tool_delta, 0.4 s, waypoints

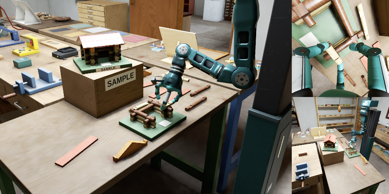R 89 558 1099, -25 94 23, 23 -18 96, 63, tips 0 -42 152, 30 18 152, -36 21 152. Base. Camera 648, 0 44 90, 100 -1 0

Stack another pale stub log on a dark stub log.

R501499503500500500485t500504499i500500500m506496499 B500500500
